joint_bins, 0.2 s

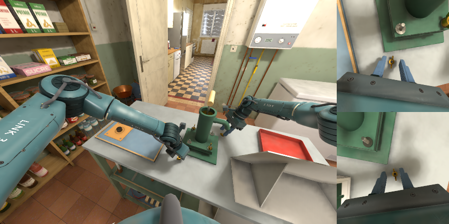R joints 91 37 -123 49 -45 65 87, 588 -318 42, 1 34 -94, 100 2 1, 36. L joints 98 8 -122 100 -105 45 -123, 435 -48 38, 24 -24 -94, -69 -72 2, 36. Torso joints 442. Base. Camera 117 1 525, 80 1 -59, 2 -100 0

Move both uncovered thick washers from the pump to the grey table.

141 126 131 140 121 148 103 76 136 124 139 119 149 136 113 76 128 128 128 128
